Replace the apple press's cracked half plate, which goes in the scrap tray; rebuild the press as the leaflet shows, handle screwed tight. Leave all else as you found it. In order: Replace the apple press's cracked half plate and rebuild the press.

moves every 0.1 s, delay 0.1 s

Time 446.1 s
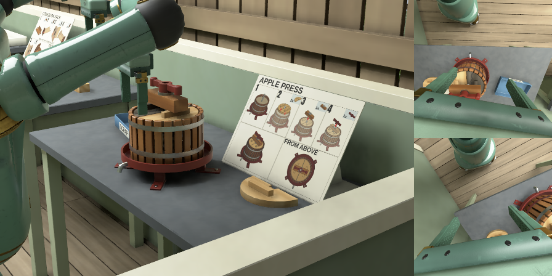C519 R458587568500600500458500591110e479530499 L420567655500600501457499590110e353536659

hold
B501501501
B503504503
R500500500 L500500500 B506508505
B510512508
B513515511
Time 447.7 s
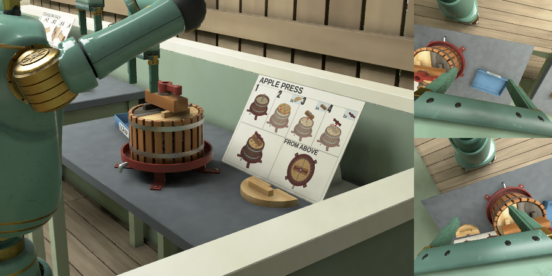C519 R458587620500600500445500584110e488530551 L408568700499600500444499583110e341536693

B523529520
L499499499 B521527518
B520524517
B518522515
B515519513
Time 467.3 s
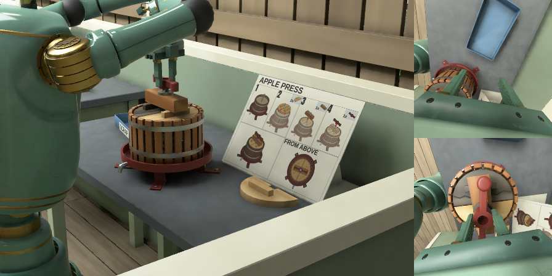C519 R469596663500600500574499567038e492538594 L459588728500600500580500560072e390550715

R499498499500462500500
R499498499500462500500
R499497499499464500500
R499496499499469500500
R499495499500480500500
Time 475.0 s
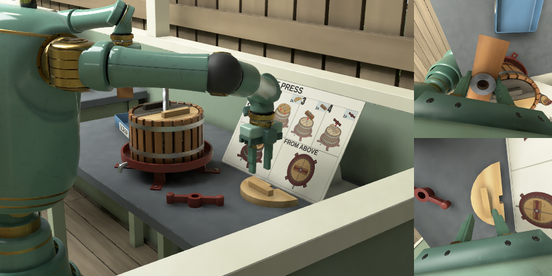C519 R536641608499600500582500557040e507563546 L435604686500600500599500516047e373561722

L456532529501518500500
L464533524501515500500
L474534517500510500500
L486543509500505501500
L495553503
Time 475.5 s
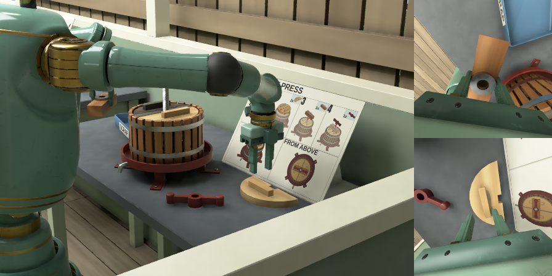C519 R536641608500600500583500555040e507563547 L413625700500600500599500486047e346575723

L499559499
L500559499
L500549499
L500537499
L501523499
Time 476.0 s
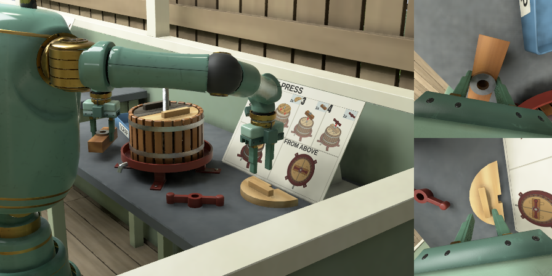C519 R536641609500600500583500555040e507563547 L413655700499600500599501485047e344589719

L501512499500500499525
L500505499
hold
hold
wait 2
R500504503 L500491500
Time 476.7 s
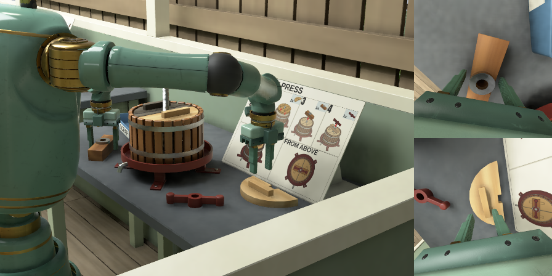C519 R537641608500600500583500555040e507563547 L413660700500600500599500485072e344593717

R500510505 L500480500
R501519506 L500464500
R501526505500501499500 L500451499
R500525503 L502446499500501500500
R500520501 L505447496500503500463
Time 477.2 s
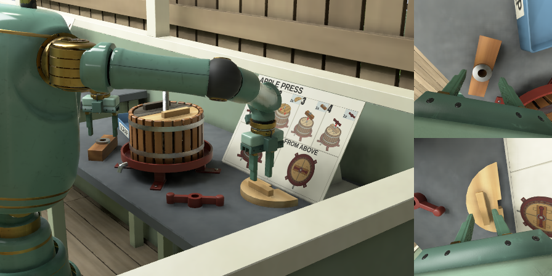C519 R537649611500600500584500555040e507568551 L413646700500600500599500485072e344586720

R500513500 L517453490500508501500
R500507500501500500460 L530460483500514501500
R500503499 L539462479500518500500
R500501499500500500500 L541461477500520500500
L542461476500520500500
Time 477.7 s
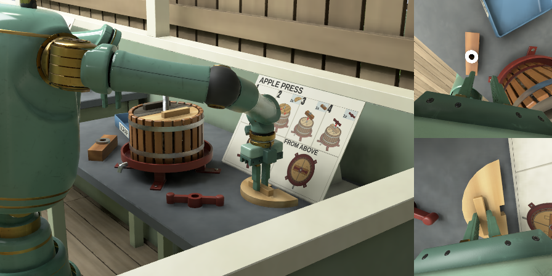C519 R537656611500600500584500554017e506572553 L425621694500600500594500467035e359576723

L542462476500520500500e554481489
L542462476500520500500
L542462476499520500500
L540463477500519499500
L535469480500517499500
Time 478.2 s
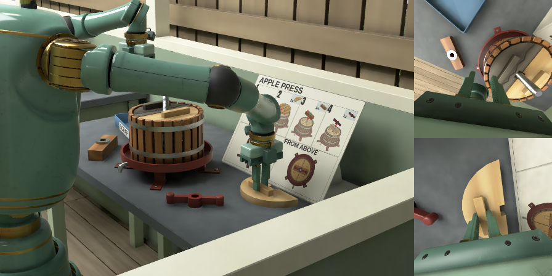C519 R537656611500600500584500554017e507572553 L448601681499600500575501434035e388564716

L526483485500513499500
L517498491500508499500
L509514496500504499500
L503524499
L500521500
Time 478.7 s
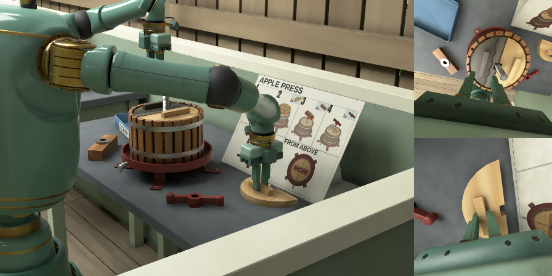C519 R537656611500600500584500555017e507572553 L461595674499600500560501420035e401560708

L499512500e499515500
L499505499e499509500
hold
hold
hold
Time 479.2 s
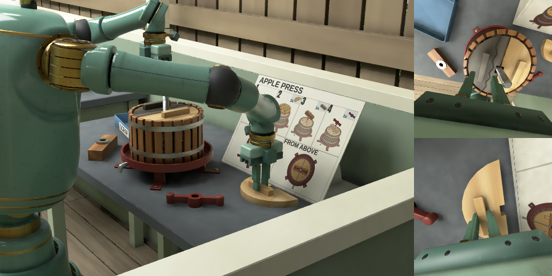C519 R537656611500600500584500555017e507572552 L461601674500600500560500420035e401567708

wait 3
L500505500
L500512500
L500521500
L500527500
L500526500
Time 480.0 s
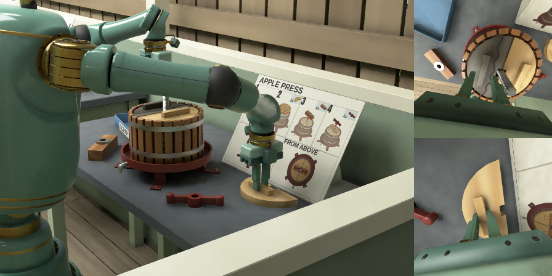C519 R537656611500600500584500555017e507572553 L461608674500600500560500420035e400571708

L500521500
L499513500
L499507500
hold
hold
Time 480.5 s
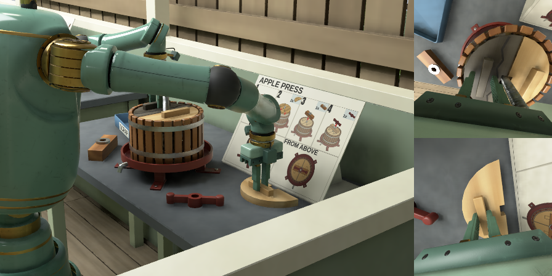C519 R537656611500600500584500555017e507572552 L461616675500600500560500420035e399579707

L500500500500500500464
hold
hold
hold
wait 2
R500492500 L500492499
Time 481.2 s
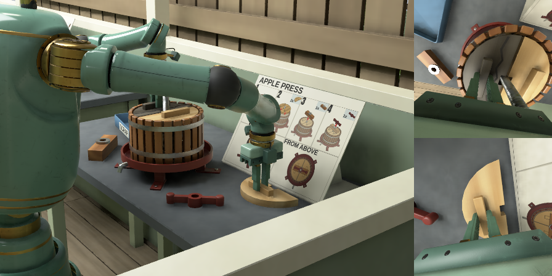C519 R537656611500600500584500555017e507572553 L461617675500600500560501420017e399579707

R500481500 L500483500
R500462500 L497477503
R499448500 L493475507
R499440501 L490475511
R497437503500501500500 L489478515500499500500e489487509
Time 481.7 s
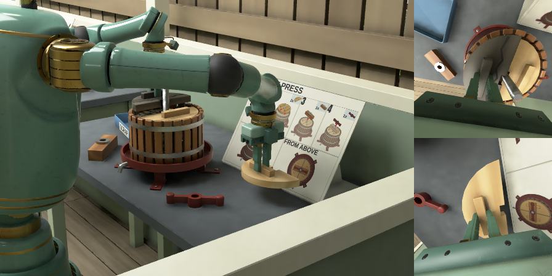C519 R537642611500600500584500554017e507564549 L460608676500600500560500420017e399572709

R493437505500504500500 L491484517500496500500e489491508
R488439510499506500500 L494490520500491500500
R482442516499510500500 L493497533500482500500
R475447523500513500500 L490505547500474500500
R466455529500517500500 L488509556500469500500
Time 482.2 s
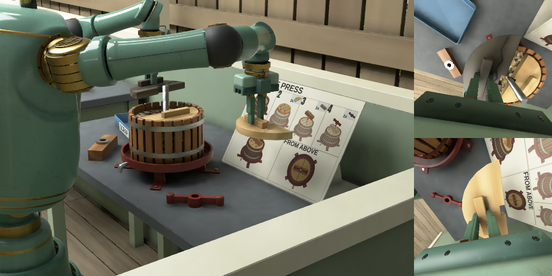C519 R531607616501600500590500544017e506548548 L455602690500600500575500433017e392567714

R460463534500520500500 L487509558500467500500
R457473537500522500500 L487509560500467500500
R455481538500524500500 L487510560501467500500
R453486539501524500500 L488512559501467500500e486508504
R453489540501524500500 L488515558501467500500e491509502
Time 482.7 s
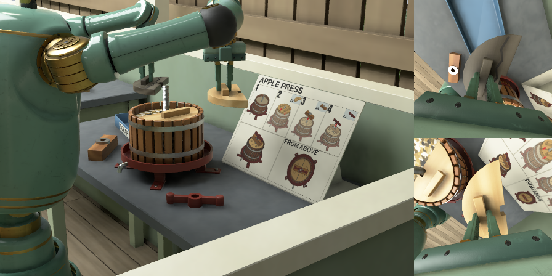C519 R509592636500600499600500505017e504540562 L448608723500600500599500489017e378568720

R453490540500525500500 L489525553500470500500e494511501
R452490540500525500500 L490536547501474500500
R452490539501525500500 L493547535501481500500
R453490539501525500500 L496551522501487499500
R453490539501525500500 L497547511501493499500
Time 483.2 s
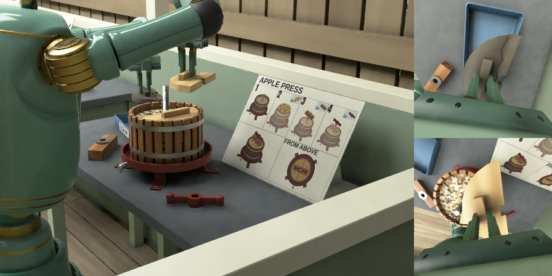C519 R483587657500600500591500459017e498539584 L443627747499600499593501536017e376575720

R453491539501524500500 L499538504
R455493538501523499500 L500524499
R458498535501522499500 L501512498
R468513526501517500500 L501504498
R479530517501511500500 L500501498500500500500
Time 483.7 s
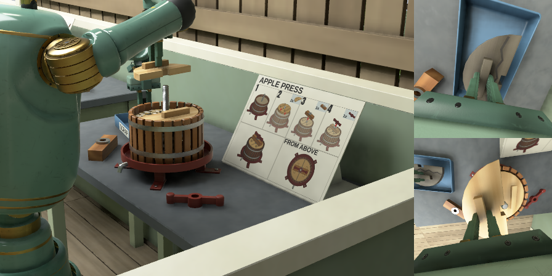C519 R459585678500600500566500424017e481538607 L442642749500600500592500540017e377583717

R491543508500506500500 L501499498
R499547500
R506537491
R510522485
R509510486
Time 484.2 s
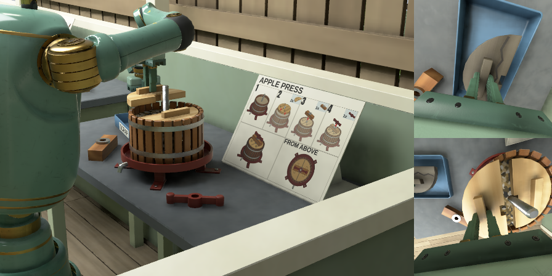C519 R457605679500600500559500420017e480551612 L442642749500600500592500540017e377584717

R506504491
R503501495
R501499498
hold
hold
hold
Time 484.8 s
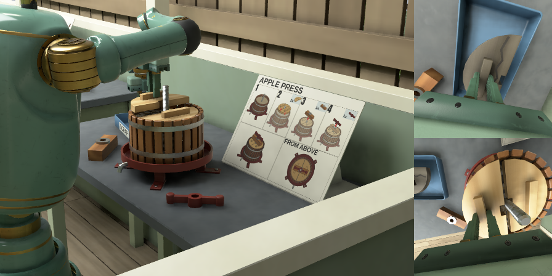C519 R459608676500600500560500420017e484553608 L442642749500600500592500540017e377584717

L499504500
L499510500
L499518499
L499524499
L498524500
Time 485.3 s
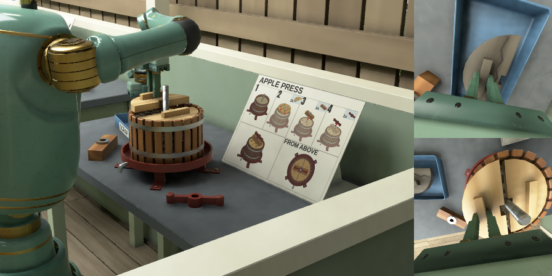C519 R459608676500600500560500420017e484553608 L442649749500600500592501540017e378586716

L498518500
L499511499
L499506500501499500523
hold
L499501499
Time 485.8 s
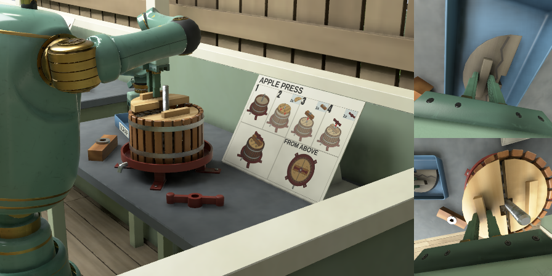C519 R459608676500600500560500420017e484553608 L441657749500600500591500541038e380590714

hold
hold
hold
R500499498
R501499497
R502500497
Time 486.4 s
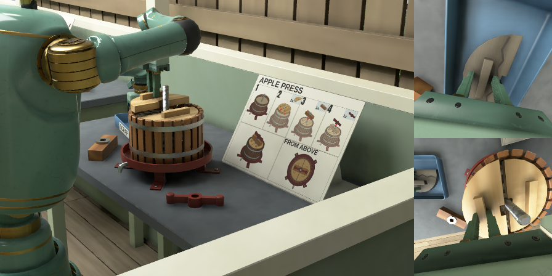C519 R459608676500600500560500420017e485553608 L441657749500600500591500541040e379590714

R503500496
R503501495
R503501495
R502501497
R501503498
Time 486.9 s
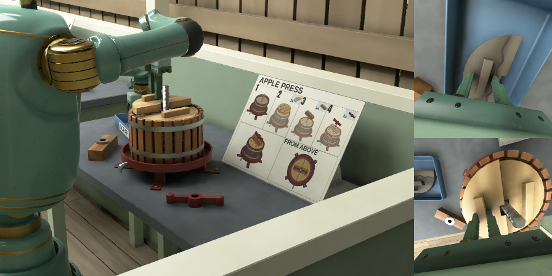C519 R461609674500600500559500420017e486553606 L441657749500600500591500541040e379590714

R500504499 L500499500
R500504499
R500504499
R499504499
R499504499
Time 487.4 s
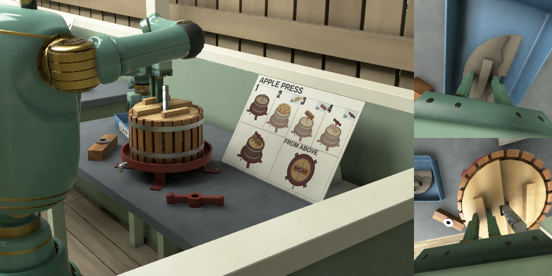C519 R462611673500600500560500420017e487555606 L441657749500600500591500541040e380590714

R499504500
R500504500
R500504499
R500504499
R499504499
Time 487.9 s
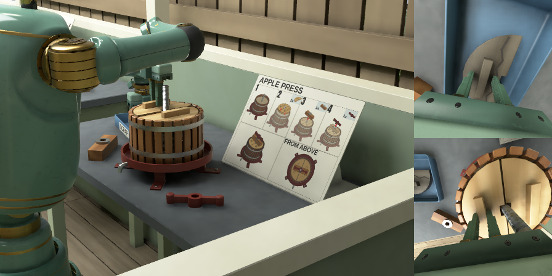C519 R462614673500600500560500420017e487556606 L441657749500600500591500541040e380590714

hold
R499502499500500500500
R500499500
hold
hold
hold
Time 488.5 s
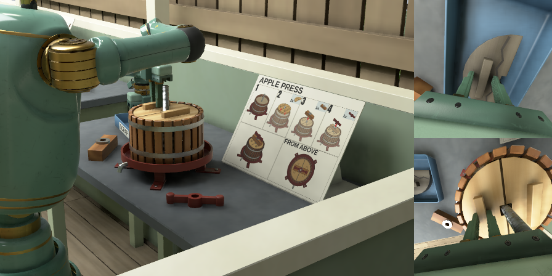C519 R462615674500600500559500420017e487557606 L441657749500600500591500541040e380590714

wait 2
R499499499500500500519 L500491500
R499498499 L499482499
R499491499 L498469496500501500500
R500481500 L496460492500503500500
R500465500 L489465481500506500500
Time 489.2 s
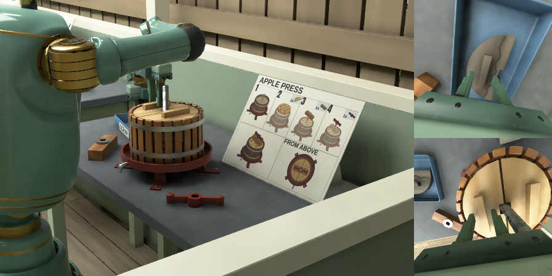C519 R461612673500600500559500420036e487556606 L441647748500600501592500540040e377587716

R500451500 L481477469499510500532
R500446500 L474490458499514501500
R500451498499499500500 L470500451499516501500
R502467492499493500500 L469505448499517501500
R506485484500486500500 L469506448499517501500
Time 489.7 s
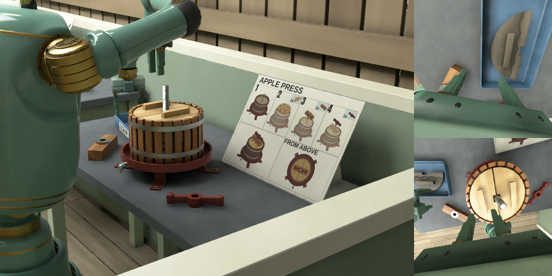C519 R462588673500600500561500421036e485541605 L429640728500600501598500518072e360585721

R512502472500475500500 L470506447499517501500
R516513462500465500500 L472505450499516501500
R518518456499460501500 L476504459499513501500
R519519453499458501500 L482503469499510500500
R519520453500457500500 L489502480499507500500
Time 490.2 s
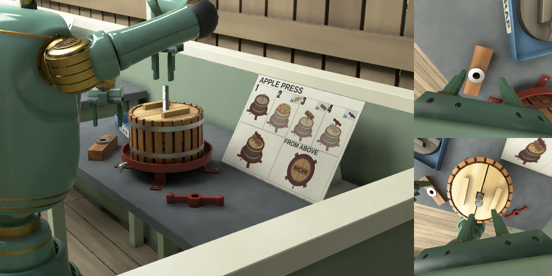C519 R469592655500600500594500467036e495539590 L415642704500600502600500490072e346586720

R519520453500457500526 L493501489
R519520453499457501500 L497501495499501501500
R519520452499457501500
R519520452499457500500
R519520453499457500500
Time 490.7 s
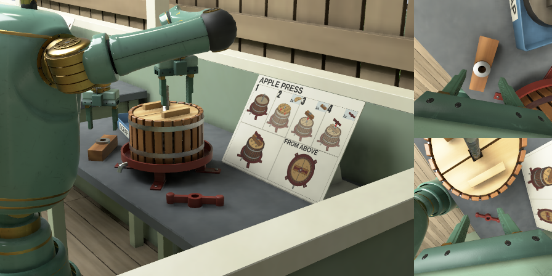C519 R480603630500600500589500546062e505543565 L413643700500600500599500486072e344587720

R519520453500457501500
R519520454500457501500
R518519456500459500500
R516519460499463500500
R511525472499474500500
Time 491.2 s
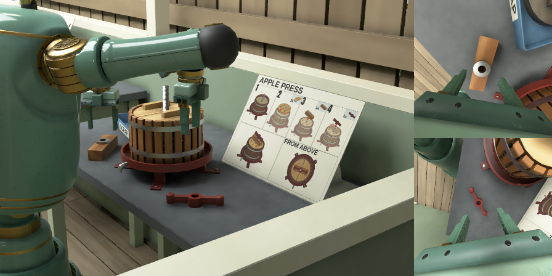C519 R490614605500600501530499595062e505547537 L413643700500600500599500486072e344587720

R505535485499486500500
R502547494
R500554497500499499500
R499548499
R499536499
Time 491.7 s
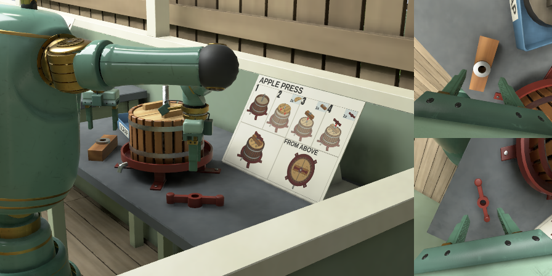C519 R493637599500600499511501599062e504556532 L413643700499600500599501486072e344587720

R500523500
R500512500
R500504500
hold
hold
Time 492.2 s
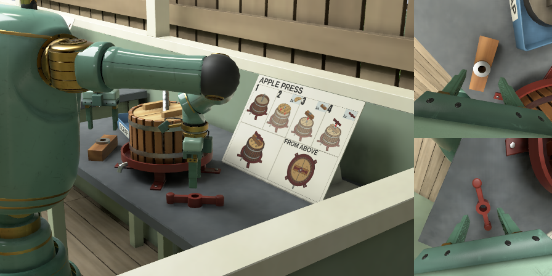C519 R493646599500600500511500599062e505562534 L413643700499600500599501486072e344587720

R499500500
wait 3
R500504500 L499506500
R500511500 L498513501
R499520499 L498522501500501500500
R498526499 L498528501
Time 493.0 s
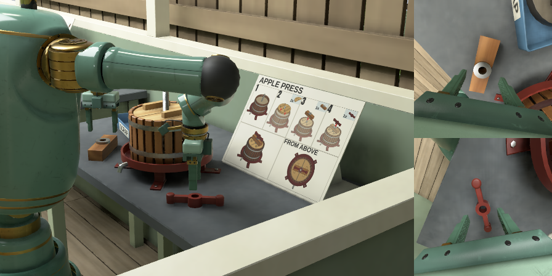C519 R493649599500600500511500599062e505563535 L413646700499600500599501486072e344588720

R499524499 L498528501
R499519500 L499523501
R500512500 L499515500
R500506500 L499508500
R500502500
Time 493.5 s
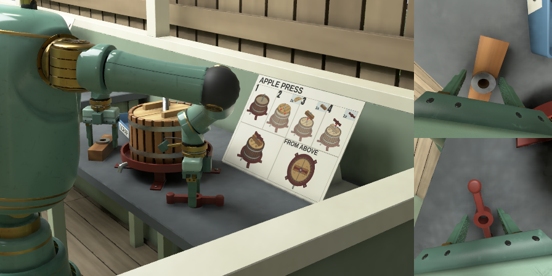C519 R492660599500600500511500599062e505569538 L412659701499600500599501485072e343594717

hold
hold
R499499499500500500460 L500500500500501500460
R499499499500500500460 L500500500500501500460
R500500500500500500460 L500500499500500500460
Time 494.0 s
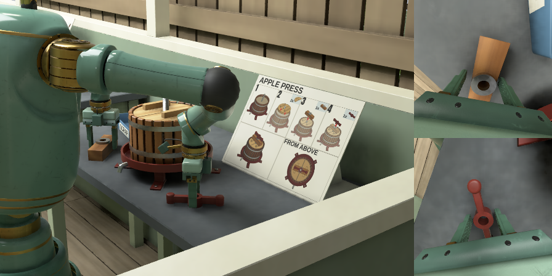C519 R492661599500600500511500599039e505569538 L412660701499600500599501484054e343594717

R500500500500500500490 L499499499500500500460
R500500500500500500490 L500499499500500500490
R500500500500500500490 L500499500500500500490
L500499500500500499490
hold
hold
